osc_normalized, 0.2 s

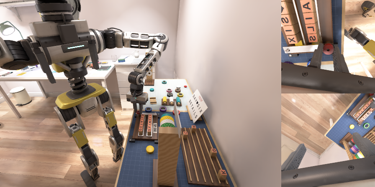R 387 -115 410, 0 0 -100, 0 100 0, 110. L 311 170 59, 0 0 -100, -93 -36 0, 23. Base. Camera 755 -224 526, -63 59 -51, 71 70 -5

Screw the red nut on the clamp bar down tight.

[0.000, 0.000, 0.000, 0.000, 0.000, 0.000, -1.00, 0.000, 0.000, 0.000, 0.000, 0.000, -0.005, 0.30, 0.000, 0.000, 0.000]
